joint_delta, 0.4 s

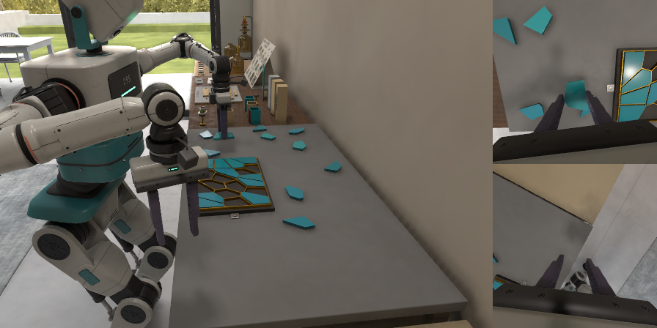R joints 112 80 -100 108 -83 100 -92, 390 -420 141, 0 0 -100, -86 -50 0, 55. L joints 107 68 -109 124 94 -85 73, 370 291 68, 0 1 -100, 32 -95 -1, 54. Torso joints 297. Base. Camera 573 -956 568, -8 89 -45, 100 9 0

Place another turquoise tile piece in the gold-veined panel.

R499500501500501500500500 L477328531518517532287490 B500500500
